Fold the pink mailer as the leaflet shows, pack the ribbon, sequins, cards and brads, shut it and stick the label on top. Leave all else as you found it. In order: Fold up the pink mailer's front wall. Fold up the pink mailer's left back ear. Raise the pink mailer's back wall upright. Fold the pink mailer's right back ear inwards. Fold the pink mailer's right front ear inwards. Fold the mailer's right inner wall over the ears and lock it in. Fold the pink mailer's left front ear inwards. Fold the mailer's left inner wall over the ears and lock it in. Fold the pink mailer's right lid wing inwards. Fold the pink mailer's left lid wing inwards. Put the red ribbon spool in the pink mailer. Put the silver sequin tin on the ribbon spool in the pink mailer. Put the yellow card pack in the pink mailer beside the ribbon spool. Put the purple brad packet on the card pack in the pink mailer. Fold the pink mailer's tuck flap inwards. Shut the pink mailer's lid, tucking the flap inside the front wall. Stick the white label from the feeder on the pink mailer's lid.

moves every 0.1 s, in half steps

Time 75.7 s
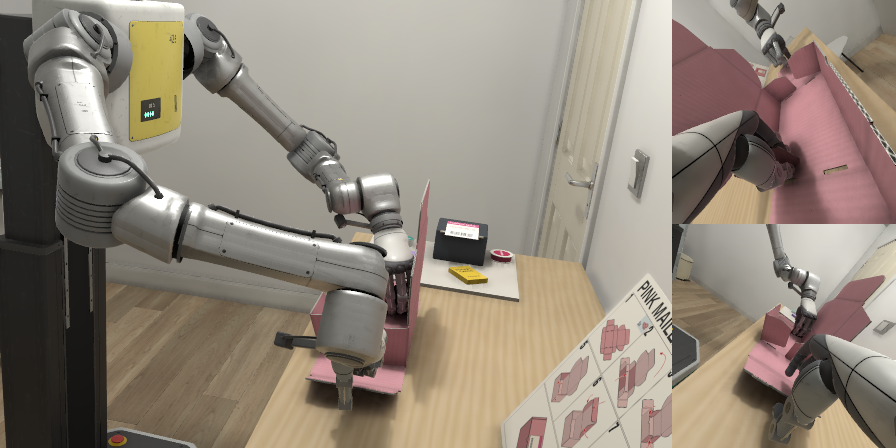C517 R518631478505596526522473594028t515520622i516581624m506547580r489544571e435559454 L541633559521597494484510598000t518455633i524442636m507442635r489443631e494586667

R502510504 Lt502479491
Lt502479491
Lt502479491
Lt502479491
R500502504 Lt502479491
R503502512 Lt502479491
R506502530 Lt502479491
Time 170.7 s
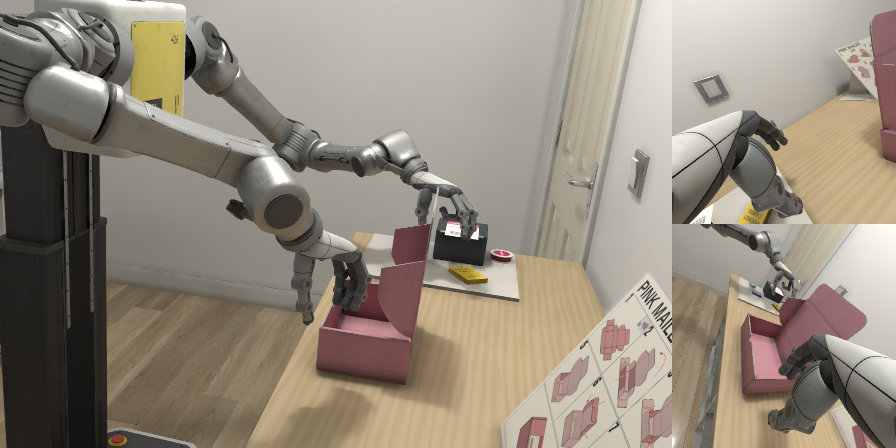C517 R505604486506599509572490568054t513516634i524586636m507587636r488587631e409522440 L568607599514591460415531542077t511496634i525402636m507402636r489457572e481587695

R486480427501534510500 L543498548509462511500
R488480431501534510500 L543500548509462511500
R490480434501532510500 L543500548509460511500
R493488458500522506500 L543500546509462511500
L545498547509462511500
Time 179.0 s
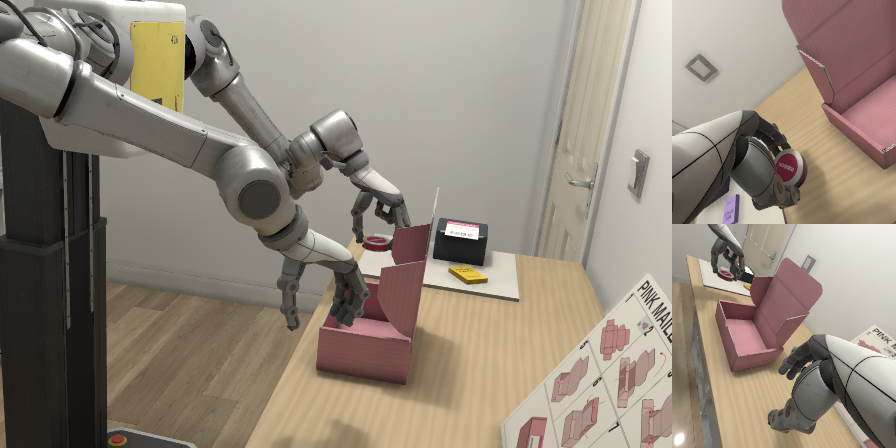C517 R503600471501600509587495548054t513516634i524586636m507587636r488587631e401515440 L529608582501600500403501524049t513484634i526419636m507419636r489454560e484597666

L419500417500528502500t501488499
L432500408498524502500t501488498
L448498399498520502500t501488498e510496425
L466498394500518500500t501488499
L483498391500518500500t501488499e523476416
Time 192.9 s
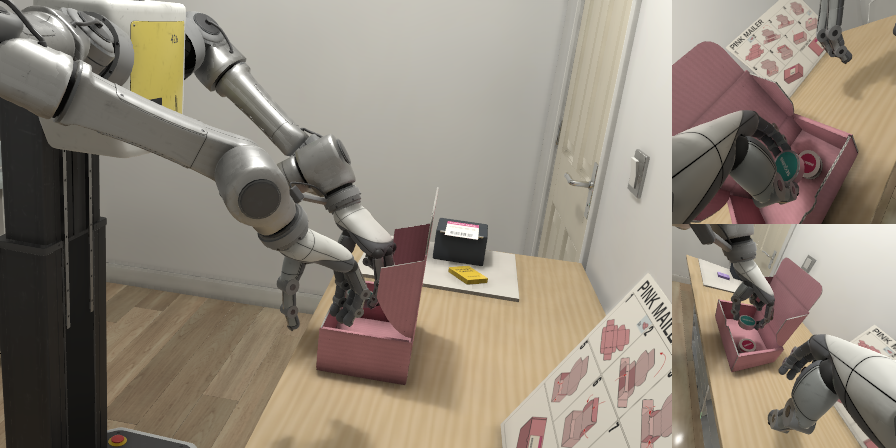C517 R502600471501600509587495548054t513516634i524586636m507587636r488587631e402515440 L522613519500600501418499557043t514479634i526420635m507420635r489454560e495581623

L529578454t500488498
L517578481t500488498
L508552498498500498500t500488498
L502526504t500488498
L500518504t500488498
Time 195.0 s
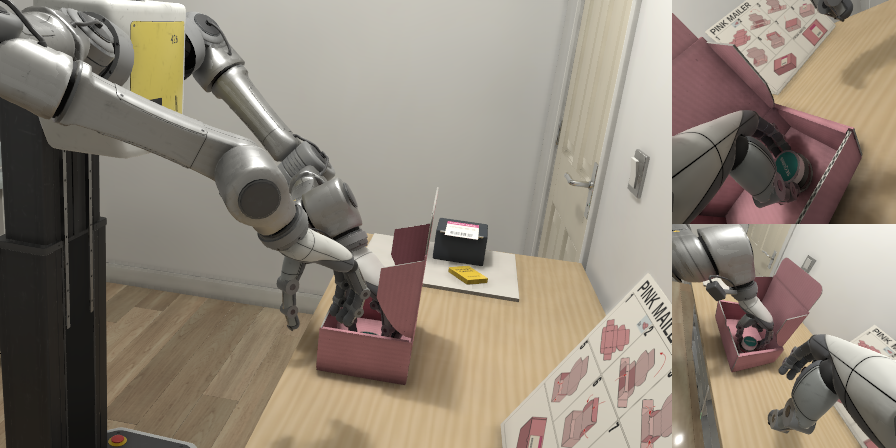C517 R502600471501600509587495548054t513516634i524586636m507587636r488587631e401515440 L525629515500600500418500558045t513480634i526419635m507419636r489454560e490584618

Lt500501500i500499500
Li500499500m500499500
Lt500503500i500497500m500497500
Lt499506500i500494500m500493500r500501503
Lt499508500i500491500m500491500r500501506
Lt499508500i500491500m500491500r500501506
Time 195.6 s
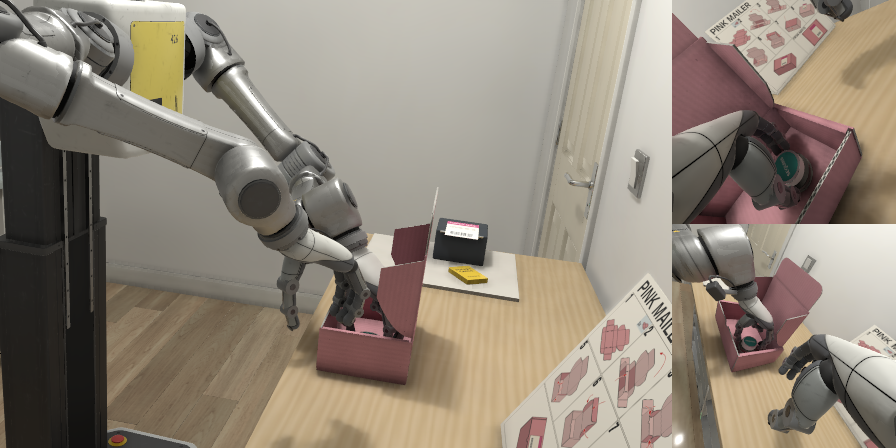C517 R502600471501600509587495548054t513516634i524586636m507587636r488587631e401515440 L525629515500600500418500558059t512487634i526412635m507412636r489455563e490584618

Lr500501506
Lr500501505
Lr500501504
hold
hold
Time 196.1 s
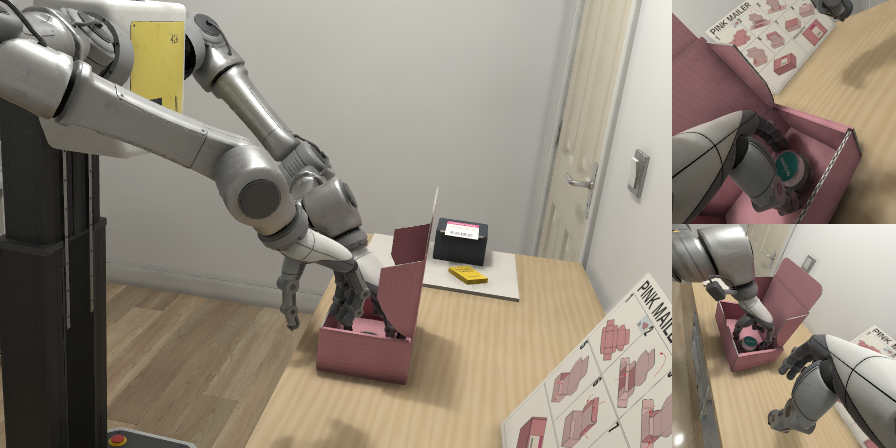C517 R502600471501600509587495548054t513516634i524586636m507587636r488587631e401515440 L525629515500600500418500558069t512492634i526407635m507406636r489456571e490584618

L494452504t500503500i499497500m500497500e516482499
L489410513e526470504
L478404537e525480523
L468424564500498500500i500499500e519498545
L463450588500494502500e512514561
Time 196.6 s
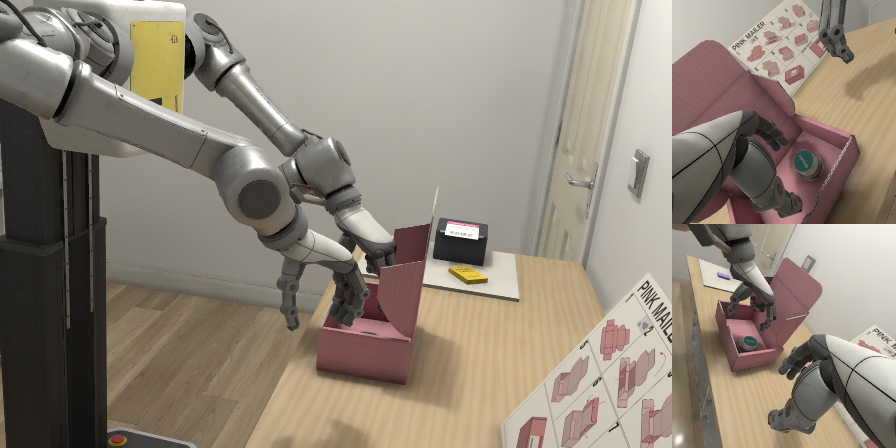C517 R502600471501600509587495548054t513516634i524586636m507587636r488587631e402515440 L521611524501600499418501557075t511495634i525404635m507403636r489456571e495582624

L466468602502490502500
L473484610502486502500
L479492611502482500500
L487498615502482500500e489524581
L495500615502482502500e489518585
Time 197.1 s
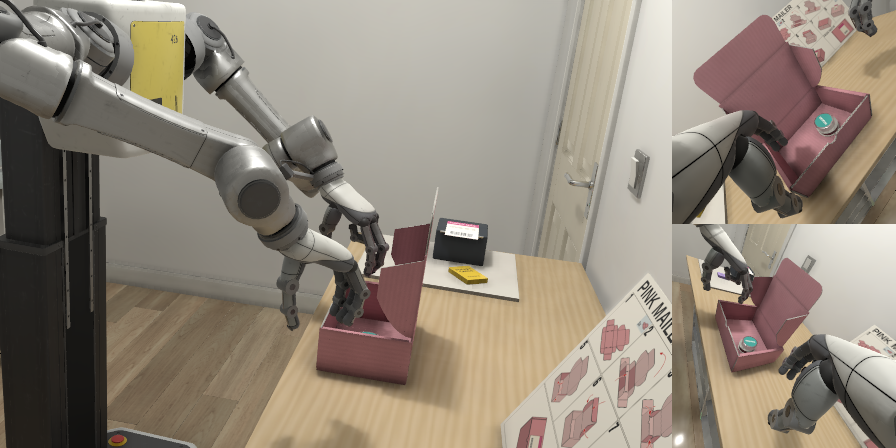C517 R502600471501600509587495548054t513516634i524586636m507587636r488587631e401515440 L515608552501600499411501545075t511495634i525404635m507403636r489456571e493589645

L511498614502482502500e489512587
L527498611502482500500e491504585
L546498603502480500500
L562500592502478502500
L577500580502472502500
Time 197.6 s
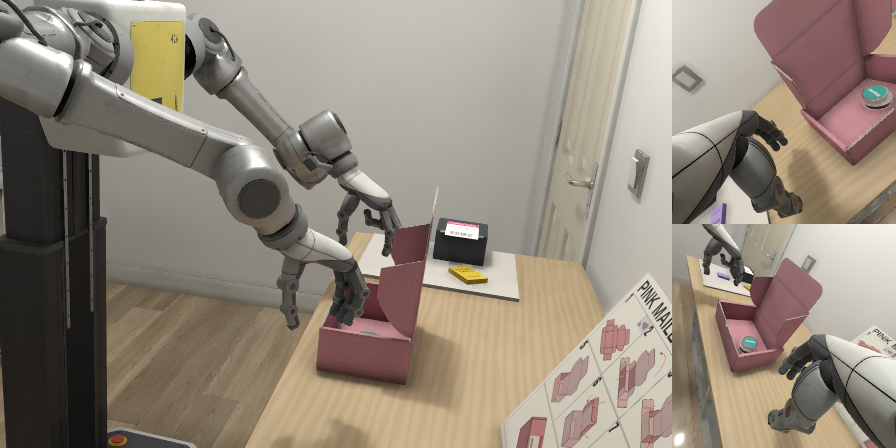C517 R502600471501600509587495548054t513516634i524586636m507587636r488587631e402515440 L524608576500600500405500530075t511495634i525404635m507403636r489456571e491590666

L588498567500468500500
L594498560500468498500e513480519
L594498560502468498500e517478515
L596498560502468498500e517478509
L594496558500468498500e516480501
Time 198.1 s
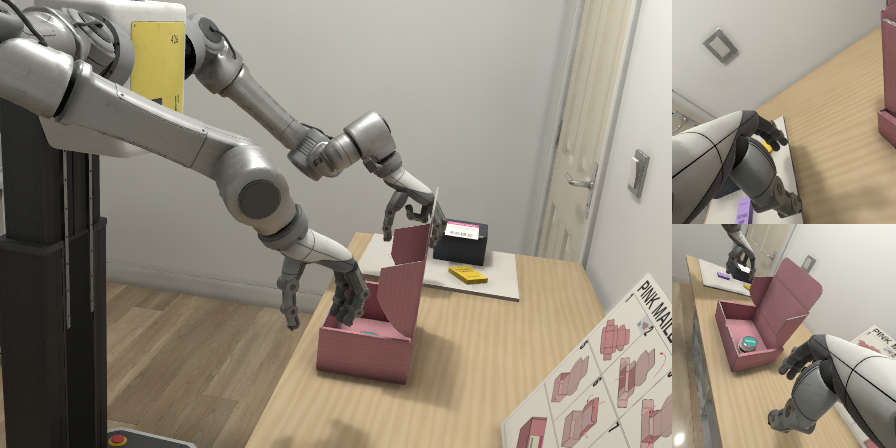C517 R503600471501600509587495548054t513516634i524586636m507587636r488587631e401515440 L549609592499600500400499502075t511495634i525404635m507403636r489456571e493586672

L594498558500468498500e518478497
L594498558500468498500e520478493
L596500558500466498500e523476489
L594504558500466498500
L594512558500468498500
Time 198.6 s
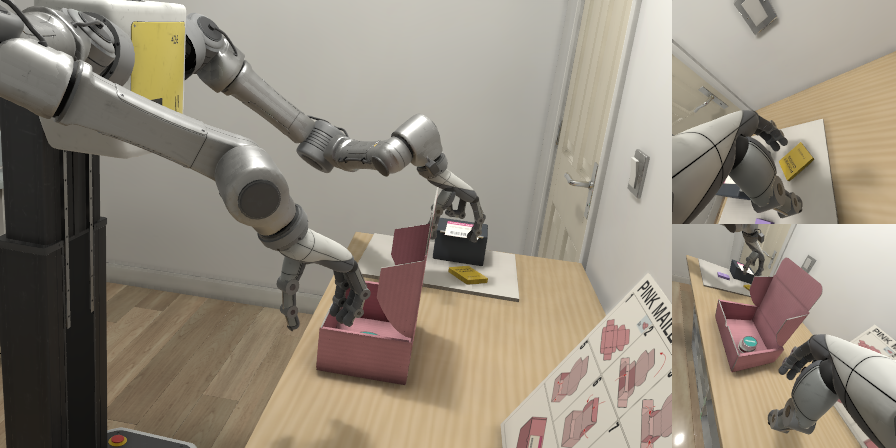C517 R503600471501600509587495548054t513516634i524586636m507587636r488587631e401515440 L576609608499600500405499470075t511495634i525404635m507403636r489456571e498580671

L585518555502470498500
L554512535502482496500
L519504513
hold
hold
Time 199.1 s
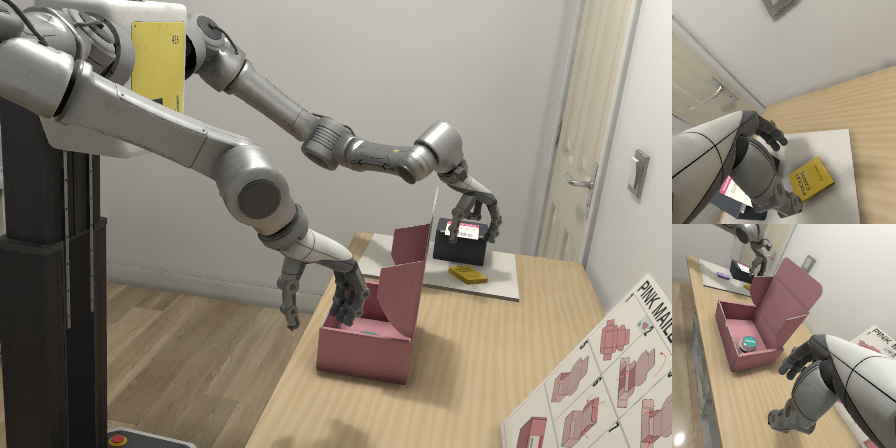C517 R502600471501600509587495548054t513516634i524586636m507587636r488587631e401515440 L586612614500600500408500460075t511495634i525403635m507403636r489456571e501577667

L498498502500500500500
L500504500
L502530496
L504558494
L504574496
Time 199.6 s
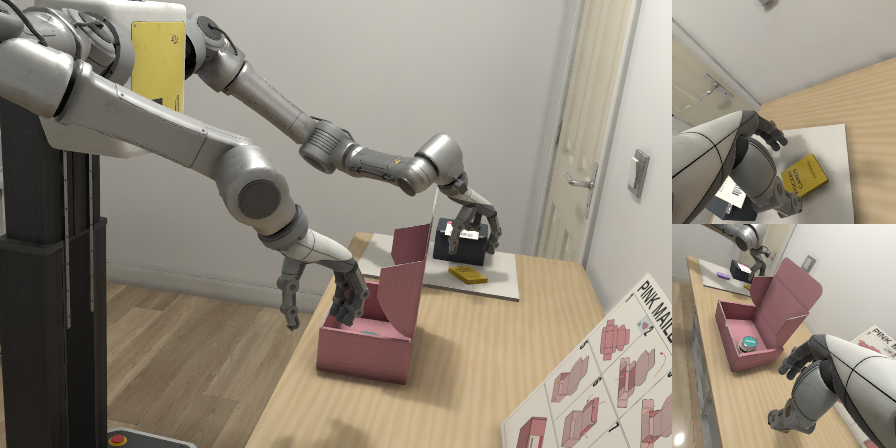C517 R502600471501600509587495548054t513516634i524586636m507587636r488587631e401515440 L587620613500600501408500460075t511495634i525403635m507403636r489456571e500579666

L504572498e489516485
L500560500
L498542502
L496522502
hold
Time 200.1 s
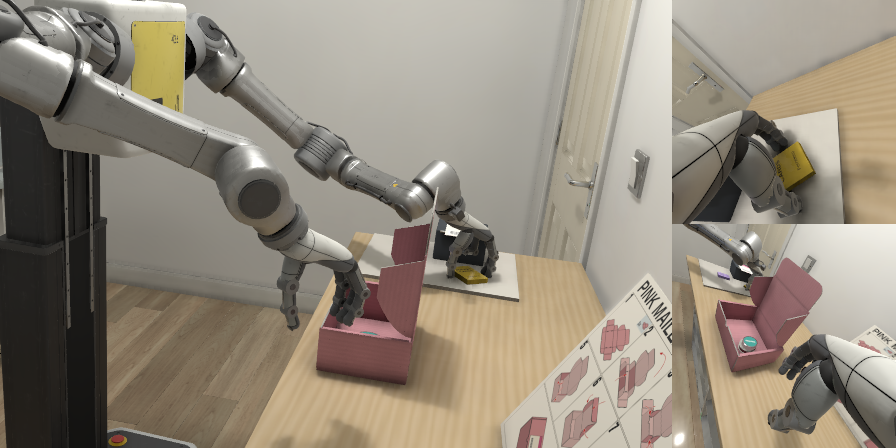C517 R502600471501600509587495548054t513516634i524586636m507587636r488587631e401515440 L587632612500600501408500460075t511495634i525403635m507403636r489456571e498583663

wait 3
Lt500498500i500504500m500503500
Lt501494500i500507500m500507500
Lt501491500i500510500m500510500
Lt502490500i500510500m500510500
Lt502490500i500510500m500510500
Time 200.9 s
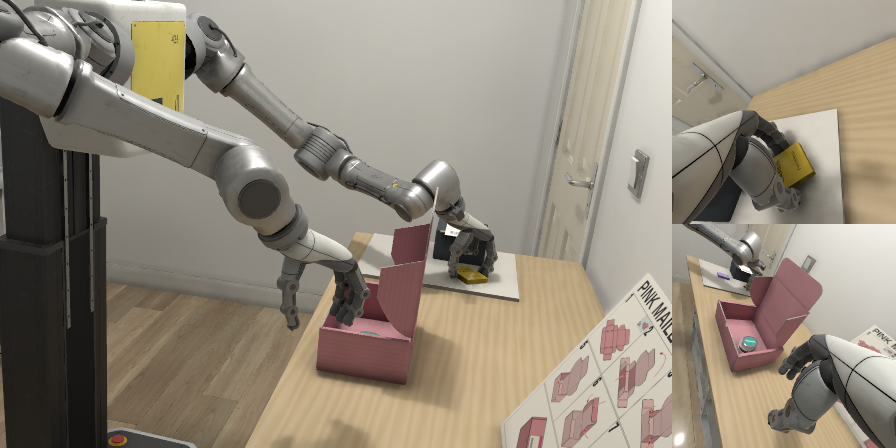C517 R502600471501600509587495548054t513516634i524586636m507587636r488587631e401515440 L587632612500600501408500460059t512488634i525413635m507412636r489456571e498583663

Lt502490500i500510500m500511500
Lt500501500i501500500m500501499
Lt500495499i500501499m500501498r500500499
Lt501490498i499502499m500503498r500500497
Lt501488498i499504499m500505499r500500497
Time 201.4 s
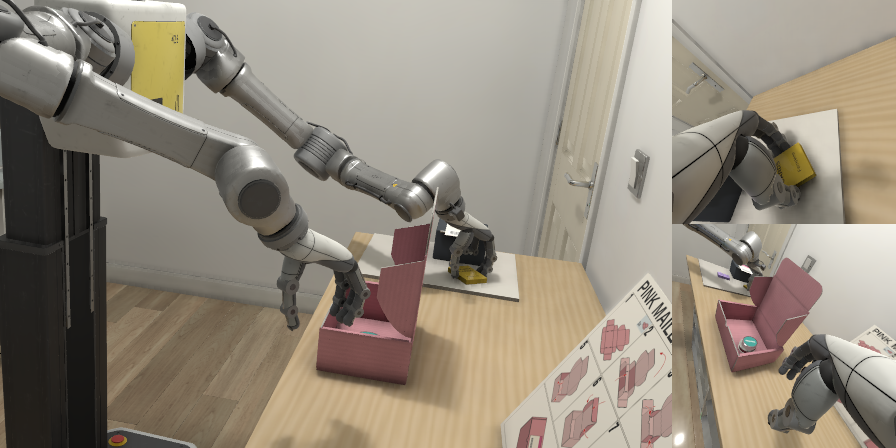C517 R502600471501600509587495548054t513516634i524586636m507587636r488587631e401515440 L587632612500600501408500460051t513484634i526417635m507417635r489456570e498583663

Lt500490499i499505500r500500497
Lt501489499i500507500m499507499r500500497
Lt501489499r500500497
Lt501488499r500500497
Lt501488499r500499497
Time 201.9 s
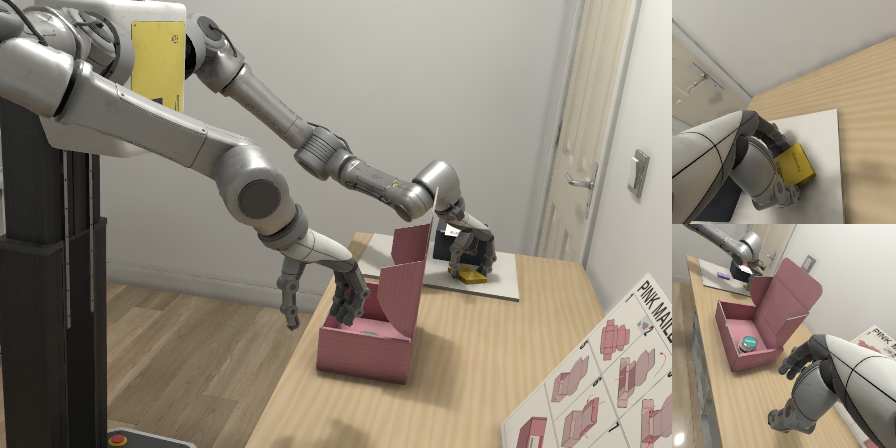C517 R502600471501600509587495548054t513516634i524586636m507587636r488587631e401515440 L587632612500600500408500460049t513484634i526418636m507418635r489456565e498583663

L498472502t501488499r500499497
L498428502t501488499r500499497
L494396498500502500500t501488499m500506499e523466513
L482390493500506500500t501488499r500499499
L457410481500514500500t501488499r499498499
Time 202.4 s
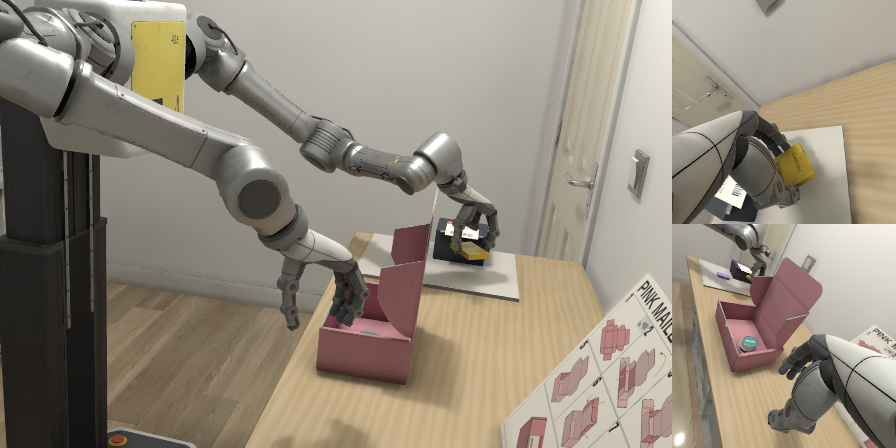C517 R502600471501600509587495548054t513516634i524586636m507587636r488587631e401515440 L586614611501600500408501462049t513484634i526418636m507418636r489455561e501578666

L426446462500524502500t501488499
L405478452500530502500t501488499
L397494446500532502500t501488499e479522513
L396502444500534502500t501488499e481522511
L394504444500534502500t501488498e480522505
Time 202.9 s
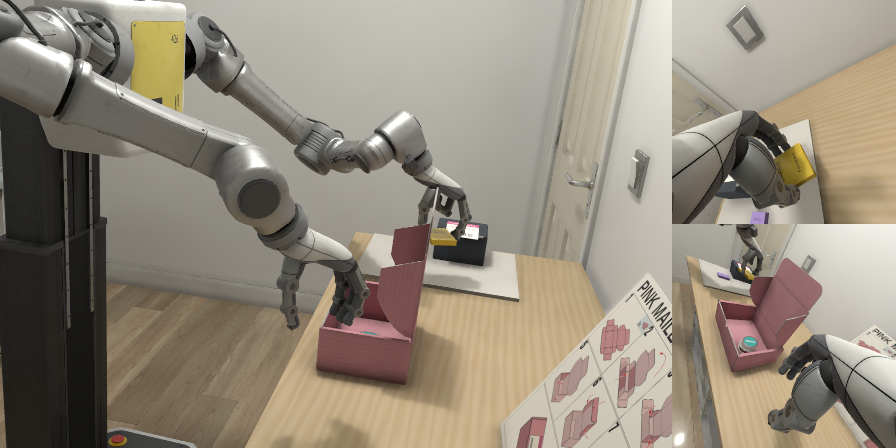C517 R502600471501600509587495548054t513516634i524586636m507587636r488587631e401515440 L563607599501600500401501486049t513484634i526418636m507418636r488453560e496582671

L394504444500534502500t501488498e482524499
L397502446500534502500t501488499e484520495
L396504444500534502500t501488499i499506499e485520491
L394502444500534502500t501488499e487518487
L396504442500534502500t501488499
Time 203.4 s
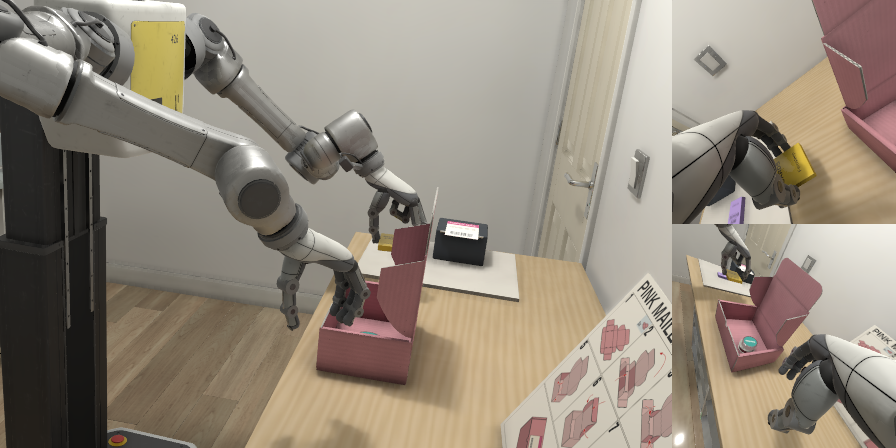C517 R502600471501600509587495548054t513516634i524586636m507587636r488587631e401515440 L537608584501600500401501516049t513484634i525418636m507418636r488453560e492588670

L400502438500532502500t501488498
L413502425498530502500t501488498
L430500410498524502500t501488498e506506432
L454500399500516502500t501488499e513498411
L475498391500506502500t501488499e512492397
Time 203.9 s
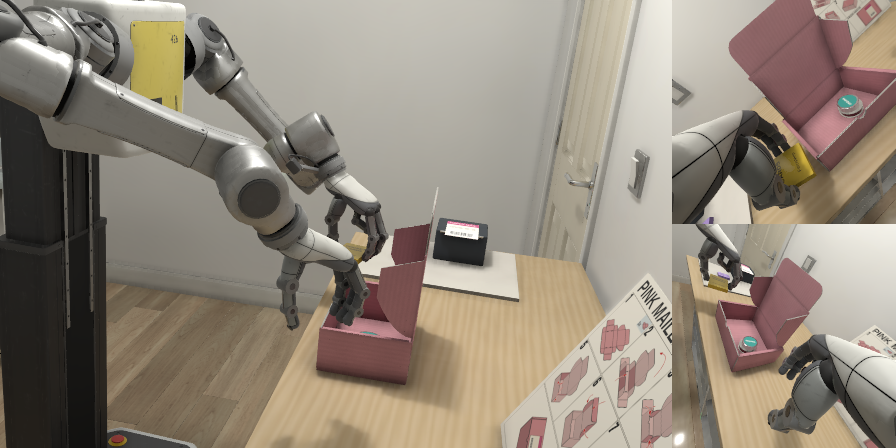C517 R502600471501600509587495548054t513516634i524586636m507587636r488587631e402515440 L518608566501600500407501537049t513484634i525418636m507418636r488453560e492591655

L502500392500496502500t501488499e509488391
L528504396498488500500t501487499e520468399
L547522409498486500500t501487499e525456420
L556544429t501488499e514466441
L547574453498496498500t501488498e496494464
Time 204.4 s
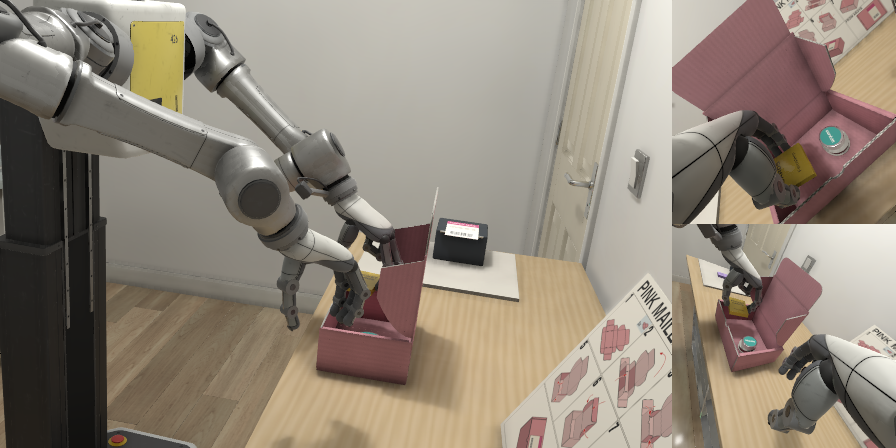C517 R503600471501600509587495548054t513516634i524586636m507587636r488587631e402515440 L524614537499600501405499532049t513484634i525418636m507418636r488453560e496583632

L531596478t501488498e481520485
L512588495t501488498e478526499
L502556504t501488499
L500530506t501488499
L500520506t501488499
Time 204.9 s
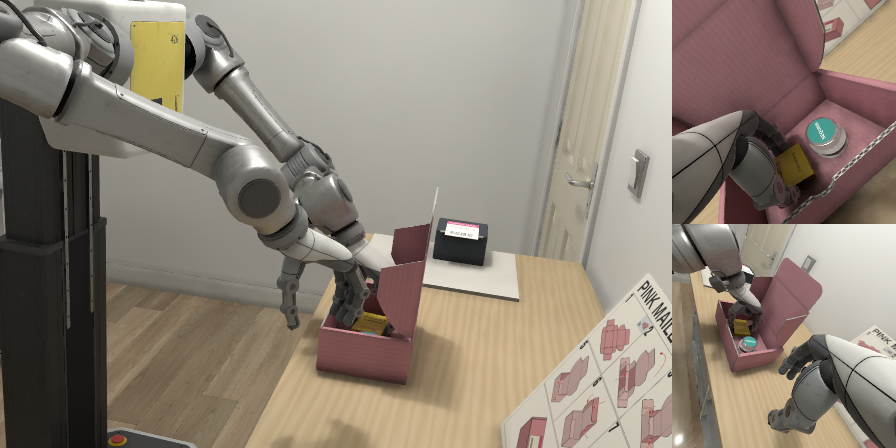C517 R502600471501600509587495548054t513516634i524586636m507587636r488587631e401515440 L528631534500600501405500531049t513484634i525418636m507418636r488453560e492587630

L500514504t501488499
Lt501488499
Lt501487499
Lt501487499m500505499
Lt501488498
Lt500494499i500503499m500503499
Lt500501500i500501500m500501500
Li500499500m500499500
L498498502
Lt500501500i500499500m500499500
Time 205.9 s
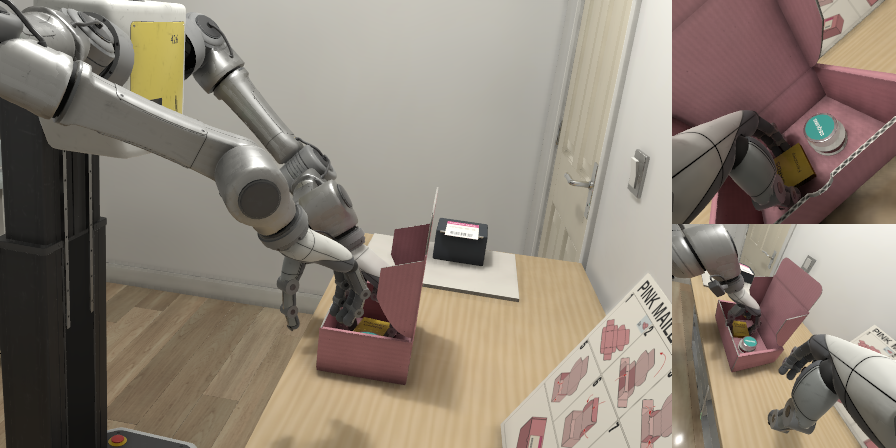C517 R502600471501600509587495548054t513516634i524586636m507587636r488587631e401515440 L529633534500600500405500531052t513486634i526417636m507417636r488453560e491588631

Li500499500m500499500
Lt500502500i500497500m500497500
hold
Lt500499500i500497500r500502504
Lm500499500
Lr500502504
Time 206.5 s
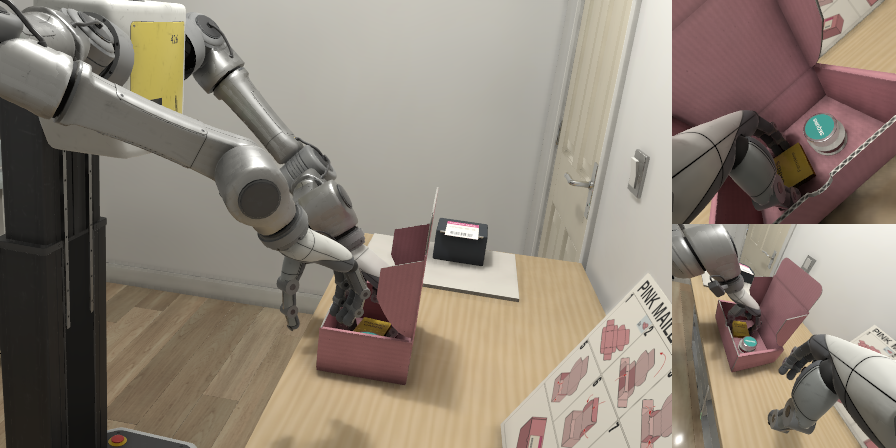C517 R502600471501600509587495548054t513516634i524586636m507587636r488587631e401515440 L529633534500600500405500531057t513486634i526413636m507413636r488455564e491588631

Lr501501505
Lt500499500r501501505
L498472502t500502500i500497500m500497500r500501505
L496428504
L487398513i500498500r500500502e526470500
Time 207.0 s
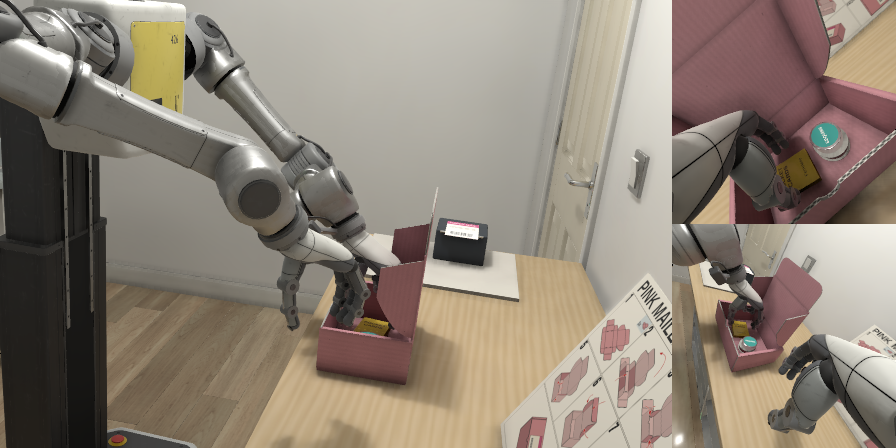C517 R503600471501600509587495548054t513516634i524586636m507587636r488587631e401515440 L528624534500600500405500531060t512487634i526410636m507411636r489457570e493587631

L469394526e525474511
L455414549500504500500e528474534
L444444575500510502500e528480566
L450472599502512502500e519492591
L467490612502512502500e504504606
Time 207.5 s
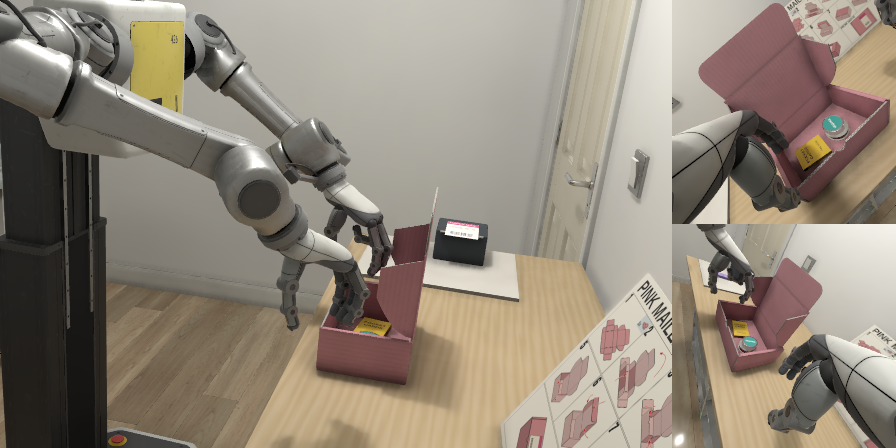C517 R502600471501600509587495548054t513516634i524586636m507587636r488587631e402515440 L517608551501600499407501537061t512488634i526410636m507410636r489456571e499582644

L489498617e497504612
L513500615e493496613
L531500612502506502500e493484617
L538500606502518502500e485482619
L540500594500528500500e481474615
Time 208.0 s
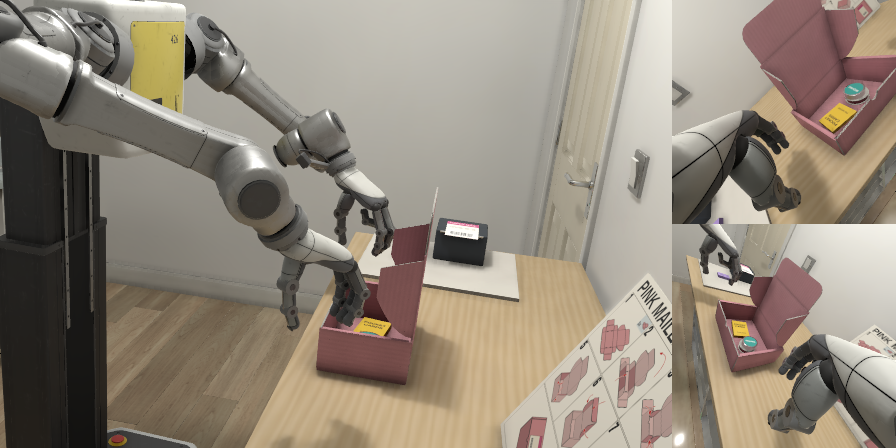C517 R502600471501600509588495548054t513516634i524586636m507587636r488587631e401515440 L523609579500600500412500547061t512488634i526410636m507410636r489456571e497581675

L537498578500536500500e484462605
L534496568500538500500e490450593
L530498562500540500500
L532498562500540500500
L532500562500540500500
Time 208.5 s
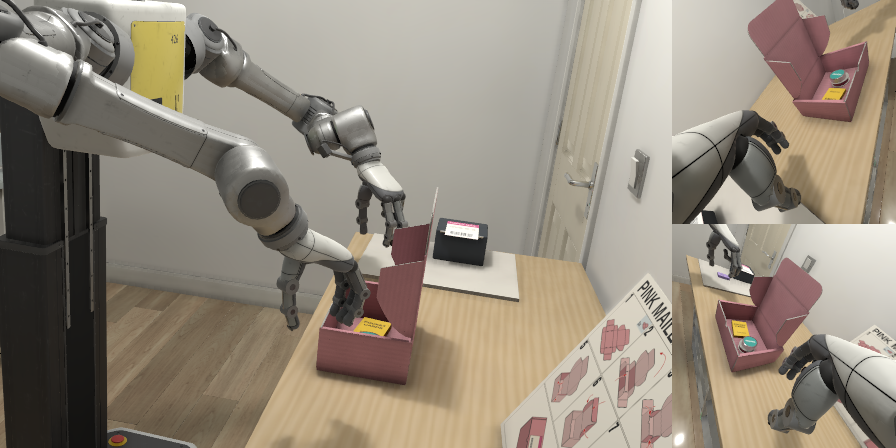C517 R502600471501600509587495548054t513516634i524586636m507587636r488587631e401515440 L532609596500600501433500575061t512488634i526410636m507410636r489456571e493568699

L532498562498540500500
L532498562498540502500
L530498562500538502500
L530498560500538500500
L532498560500540500500
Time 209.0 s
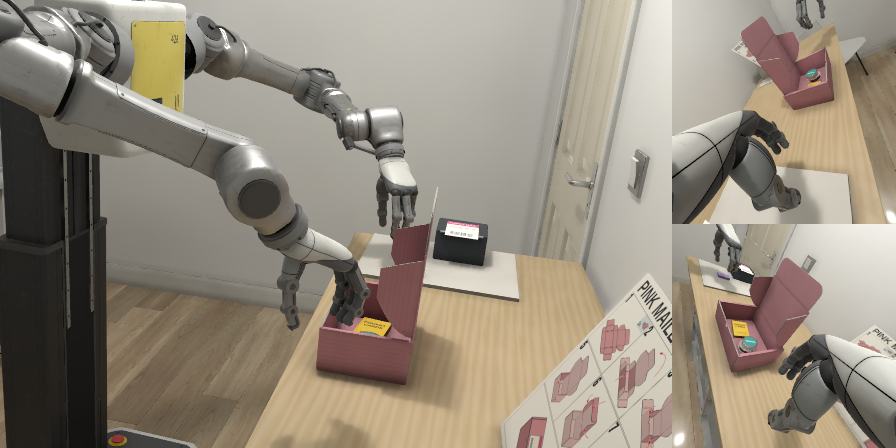C517 R502600471501600509587495548054t513516634i524586636m507587636r488587631e401515440 L539609610500600500461500592061t512488634i526410636m507410636r489456571e491551712

L534498562500540500500
L532500562500540500500
L530500562500540500500
L530502560500540500500
L530504560500540502500
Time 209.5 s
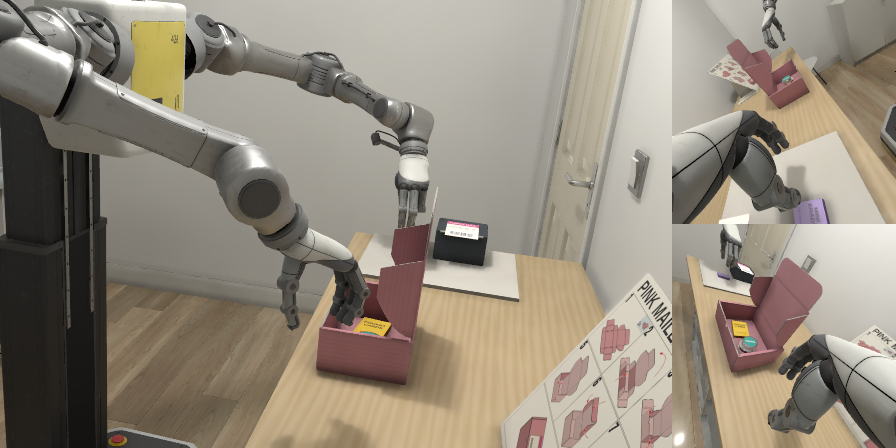C517 R503600471501600509587495548054t513516634i524586636m507587636r488587631e401515440 L548609626501600500496500600061t512488634i526410636m507410636r489456571e492541715

L530508558502540502500
L530516558502540500500
L523516545500532500500
L509508523500518500500
L500500506502506500500
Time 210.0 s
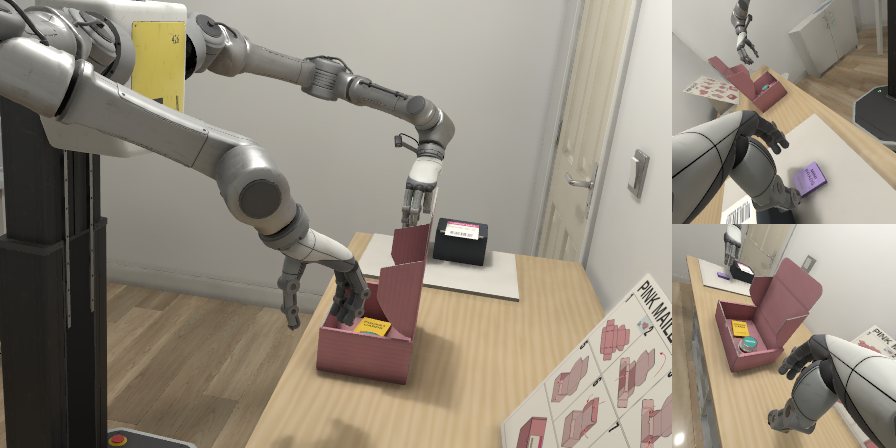C517 R503600471501600509587495548054t513516634i524586636m507587636r488587631e401515440 L555612638500600499525501597061t512488634i526410636m507410636r489456571e495543711

hold
hold
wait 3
L498500500
hold
hold
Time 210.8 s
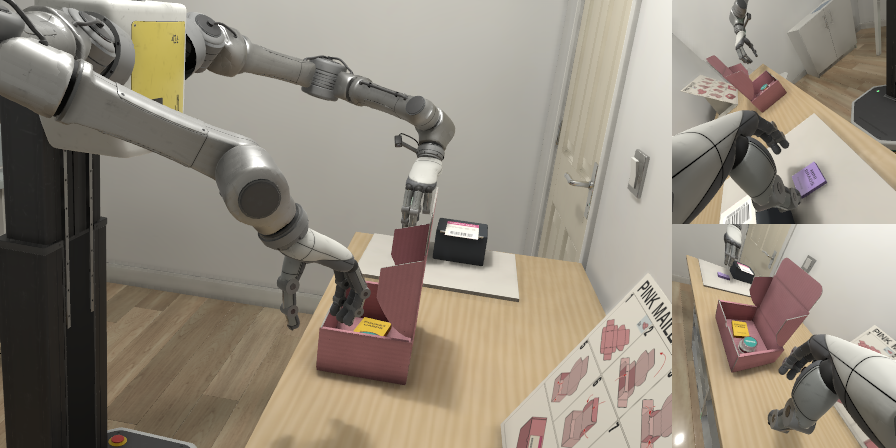C517 R503600471501600509587495548054t513516634i524586636m507587636r488587631e401515440 L555612637500600500525500597061t512488634i526410636m507410636r489456571e495543711

hold
L498528502
L498560502
L498576500
L500572500e505536478
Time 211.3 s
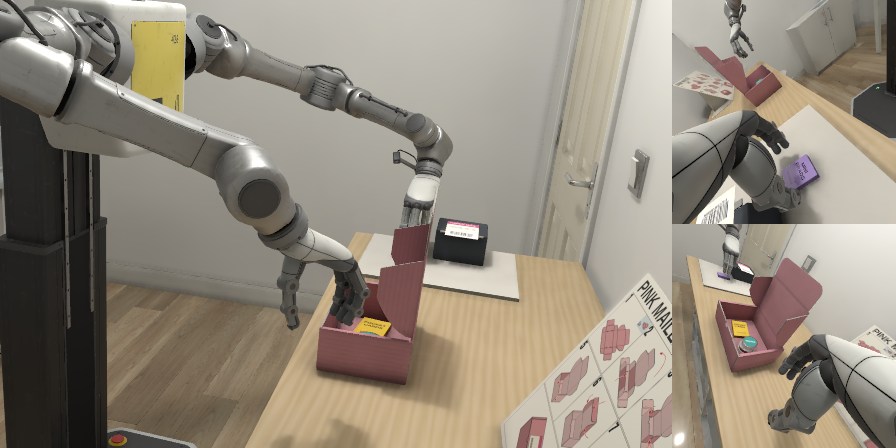C517 R503600471501600509587495548054t513516634i524586636m507587636r488587631e401515440 L555624637500600500525500597061t512488634i526410636m507410636r489456571e495549709

L498558502e505528482
L498542502e505522484
L496520500
L496506500
hold
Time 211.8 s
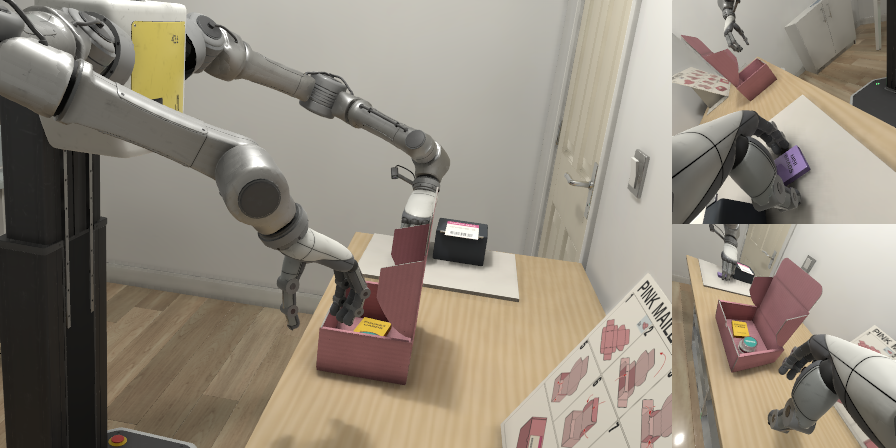C517 R502600471501600509587495548054t513516634i524586636m507587636r488587631e401515440 L555632637500600500525500597061t512488634i526410636m507410636r489456571e495553706

hold
Lt501496500i500503500m500504500
Lt501493500i500507500m500507500
Lt502490500i500510500m500511500
Lt502490500i500511500m500512500
Lt502490500i500510500m500512500
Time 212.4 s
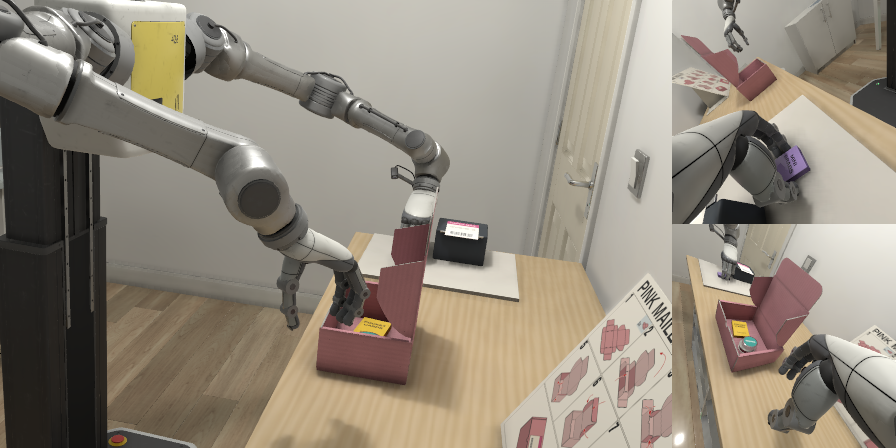C517 R502600471501600509587495548054t513516634i524586636m507587636r488587631e401515440 L555632637500600500525500597041t514478634i526421636m507420636r489456571e495553706

Lt502490500i500510500m500512500
Lt500500499i500501500m500502499
Lt500495499i499502499m500503498r500500499
Lt501489497i499504498m499504497r500500497
Lt501488498
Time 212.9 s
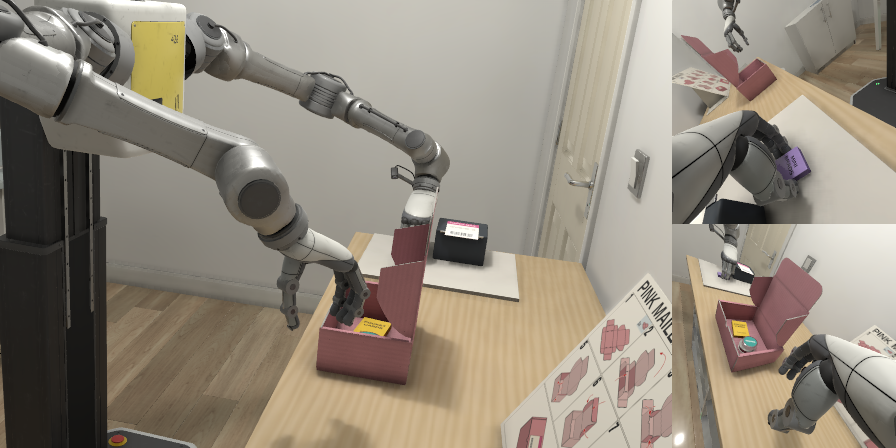C517 R502600471501600509587495548054t513516634i524586636m507587636r488587631e401515440 L555632637500600500525500597037t514477634i526424636m507424636r489456570e495553706

Lt501487497i499507498m500507498r500500497
Lt501488498i499507499r500500497
Lt501488498r500500497
Lt501489498r500500497
Lt501488498r500499497
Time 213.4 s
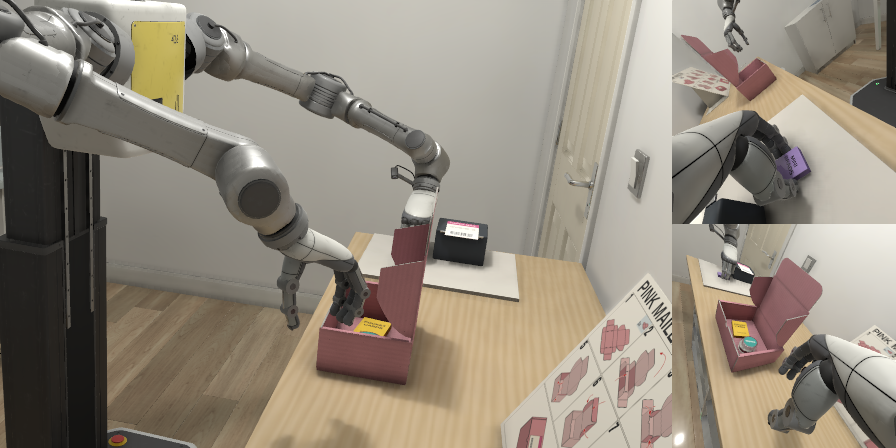C517 R503600471501600509587495548054t513516634i524586636m507587636r488587631e401515440 L555632637500600500525500597035t514476634i525425635m507424635r489456565e495553706

L498474502t501488498r500499497
L498428502t501488498r500499497
L496394494500494500500t501487498m499506499r500499498
L489388485500488500500t501487498r500499499
L480412469500478500500t501488498r500498499e497452520
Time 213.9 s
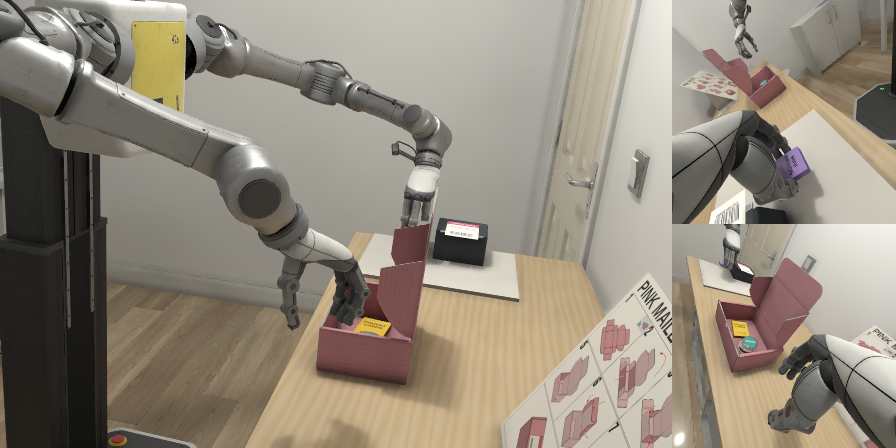C517 R503600471501600509587495548054t513516634i524586636m507587636r488587631e401515440 L554617637500600500522500598035t514476634i525425636m507424636r489455561e495544711

L473448454500468500500t501488497m500506498
L469478444498462500500t501488497
L466494442498462500500t501488497
L465500444498460500500t500488498
L464500442498460500500t500488498
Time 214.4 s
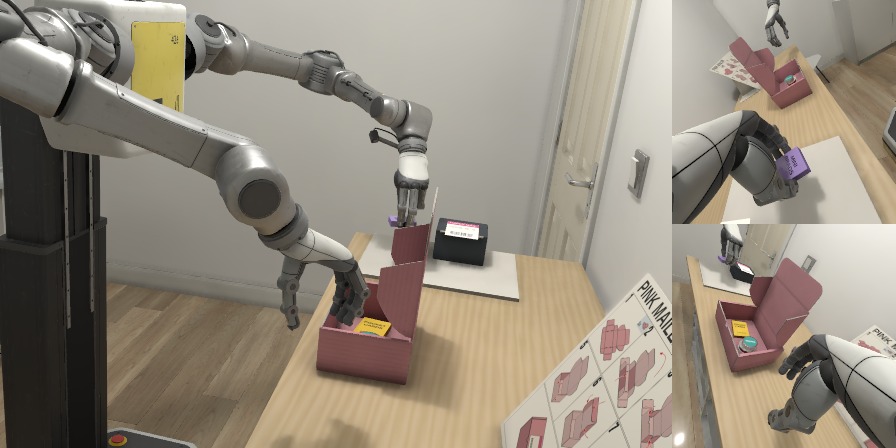C517 R503600471501600509587495548054t513516634i524586636m507587636r488587631e401515440 L548607624500600501492499600035t514476634i525425636m507425636r489453560e493540715

L464500442498460500500t500488498
L464502442500460500500t500487498
L464502442500460500500t500487497
L464502440498460498500t500488497
L466500442498460498500t500488498
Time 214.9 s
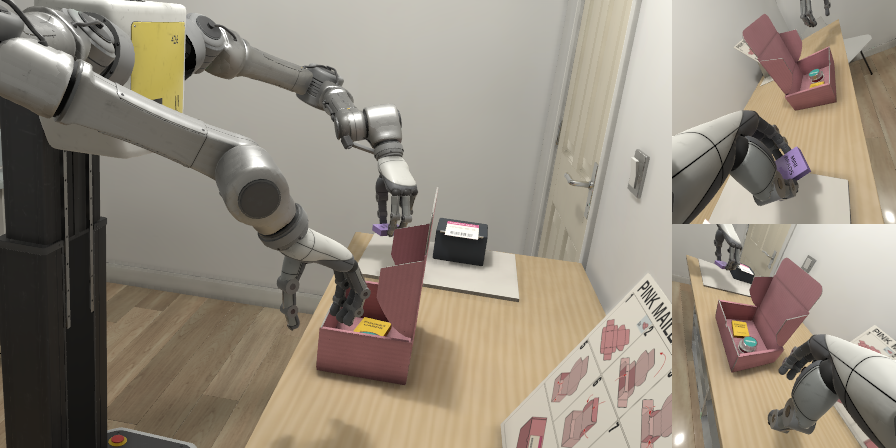C517 R503600471501600509587495548054t513516634i524586636m507587636r488587631e401515440 L538608607500600501454499589035t514476634i525425636m507425636r489453560e493551711

L466500442498460500500t500488498i500506499
L466500442500460500500t500488498
L466500442500460498500t500487497
L464500442500460498500t500487497
L464502442500460500500t500488497
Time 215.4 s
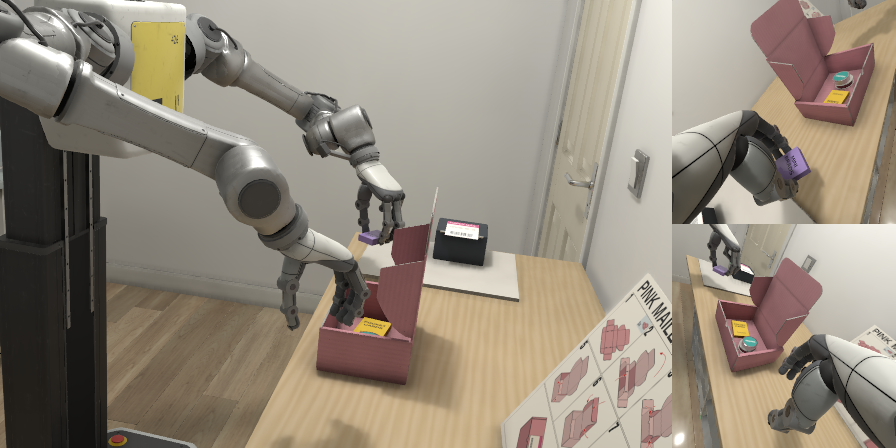C517 R503600471501600509587495548054t513516634i524586636m507587636r488587631e401515440 L531608593500600500428500569035t514476634i526425636m507425636r489453560e495568696

L464500440500462500500t500488498
L464500434500462500500t500488498
L459502422502466500500t500488498
L456502406502476500500t500487497e515532375
L460500396502488498500t500487497e515516375
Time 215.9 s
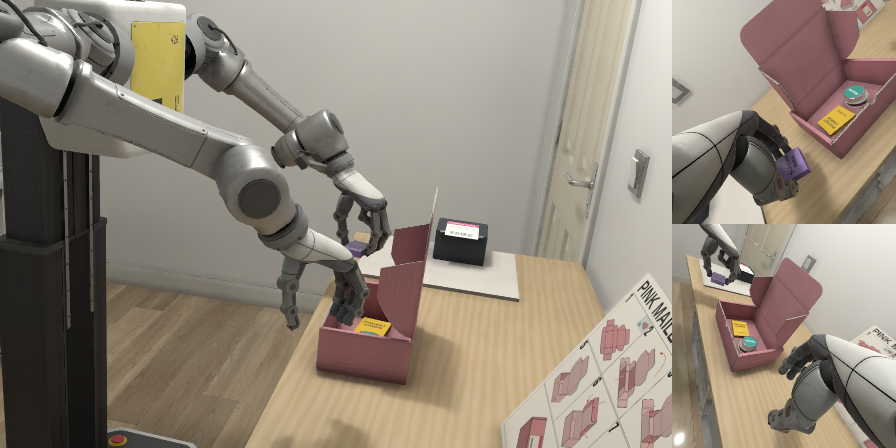C517 R502600471501600509587495548054t513516634i524586636m507587636r488587631e401515440 L521609574500600500409500542035t514476634i526425636m507425636r489453560e498581668

L469498392t500488497e511506381
L489500390500498500500t500488498e507498385
L516500393498492500500t500488498e505490387
L538512402498488500500t500488498e502486400
L555532415498490500500t500487497
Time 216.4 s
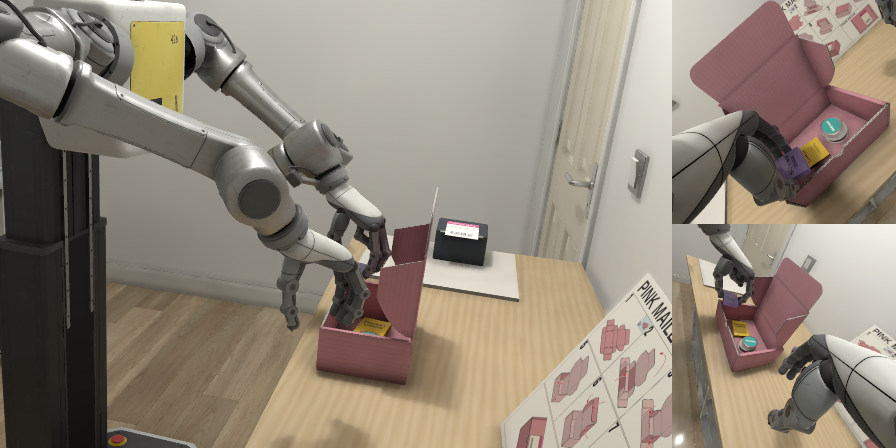C517 R502600471501600509587495548054t513516634i524586636m507587636r488587631e402515440 L520610543500600501406499534035t514476634i526425636m507425636r489453560e500580639

L552558439498494498500t500487497
L538586468t500488497
L519584491t500488498
L508556502t500488498e488514501
L502528506t500488498
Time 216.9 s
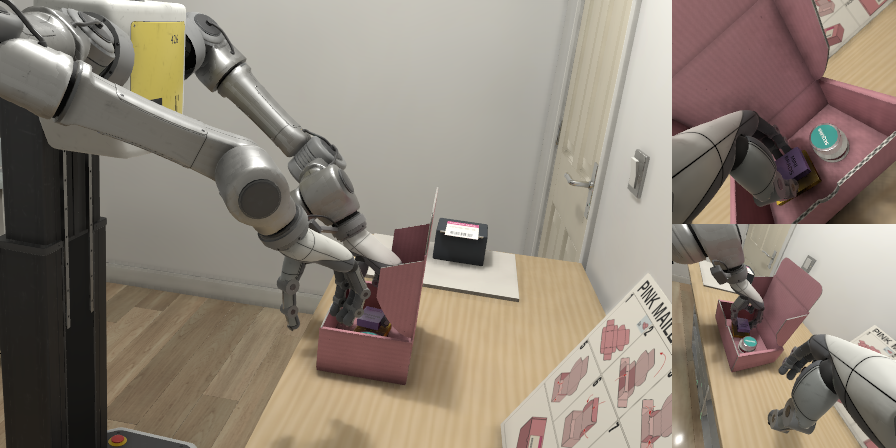C517 R503600471501600509587495548054t513516634i524586636m507587636r488587631e401515440 L528627533500600501405500532035t514476634i526425636m507425636r489453560e496583631

L500520506t500487497
L498514504t500487497
Lt500488497
Lt500488498
Lt500488498
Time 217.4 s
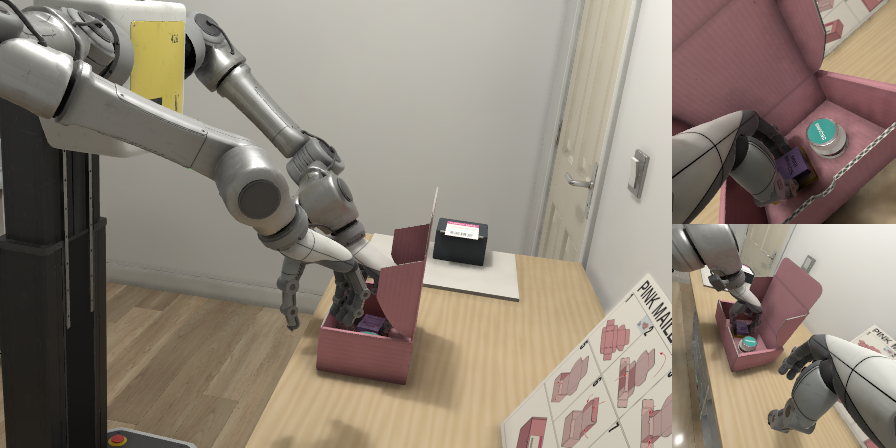C517 R502600471501600509587495548054t513516634i524586636m507587636r488587631e401515440 L529630534500600500405500532035t514476634i526425636m507425636r489453560e495584631

Lt500488498
Lt500488497
Lt500488497
L500498504t500488498
Lt500488498
